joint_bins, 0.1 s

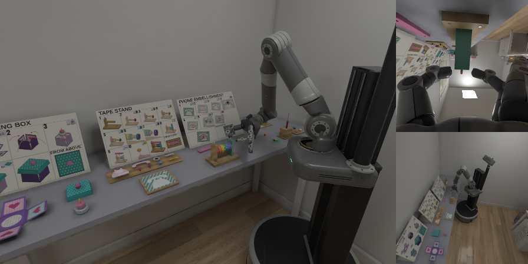R joints 12 31 -42 143 49 110 64, 435 -63 108, 65 68 -35, -72 69 -1, 41, tips 0 -33 158, 30 116 164, 0 30 160, -30 120 161. Torso joints 657. Base. Camera 370 975 583, 22 -89 -39, -97 -23 -1

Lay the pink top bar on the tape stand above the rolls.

119 114 117 124 123 114 136 68 128 128 128 128 128 128 128 128 128 128 129 127 128 128 128 128
